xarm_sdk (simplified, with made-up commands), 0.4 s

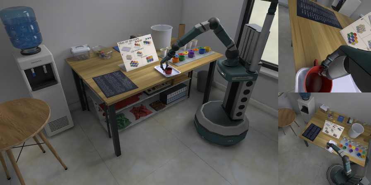R 655 -22 810, -12 15 -98, 95 -26 -16, 0, tips 16 42 124, 22 54 125, 5 54 125. Base. Camera 919 1623 1678, 0 -83 -56, -100 3 -4
arm.set_servo_cartesian([654.6, -21.7, 809.7, -170.8, -6.5, 73.6])
arm.set_gripper_position(0)
arm.move_thumb(15.5, 42.2, 124.2)
arm.move_index(21.5, 54.0, 125.4)
arm.move_middle(4.6, 54.5, 125.3)
base.move(0.0, 0.0, 0.0)

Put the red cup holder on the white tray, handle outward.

arm.set_servo_cartesian([653.9, -22.3, 788.5, -170.9, -6.6, 73.6])
arm.move_thumb(16.5, 46.2, 123.2)
arm.move_index(21.5, 50.9, 124.4)
arm.move_middle(4.6, 53.5, 125.3)
base.move(-0.1, 0.0, 0.0)
